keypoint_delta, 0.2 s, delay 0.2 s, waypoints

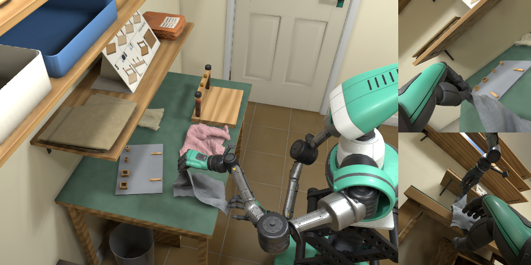R 147 1309 946, -92 31 24, -30 -95 8, 60, tips 15 10 125, 21 84 126, 4 84 125, -13 85 121, -28 87 109. L -56 1114 1023, -54 82 19, 77 58 -28, 0, tips 13 -43 124, 21 -49 125, 4 -48 126, -13 -47 122, -28 -49 110. Base. Camera 1286, 0 67 74, 100 0 0

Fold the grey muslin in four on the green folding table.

R482501504488482503501479500t500499500i500500500m500500500r500500500l500500500 Lt504482493i499510496m501505497r500499500l500499500 B499500500
